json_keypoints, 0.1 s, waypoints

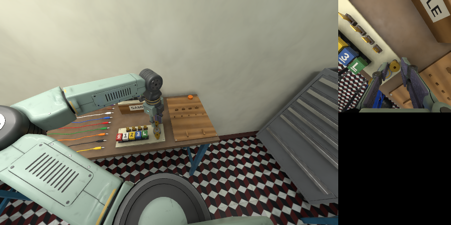R 612 15 48, 0 0 -100, 77 -64 0, 32. Base. Head -7 47. Camera 235 -10 516, 68 -8 -73, -12 -99 0
{"arm": {"points": [611.1, 14.7, 168.0, 591.6, 31.7, 48.0, 631.5, -1.3, 48.0]}, "base": [0.0, 0.0, 0.000], "head": [-0.119, 0.819]}

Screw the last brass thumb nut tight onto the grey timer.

{"arm": {"points": [610.6, 15.2, 168.5, 598.6, 26.4, 48.5, 623.5, 5.0, 48.5]}, "base": [0.0, 0.3, 0.000], "head": [-0.119, 0.817]}
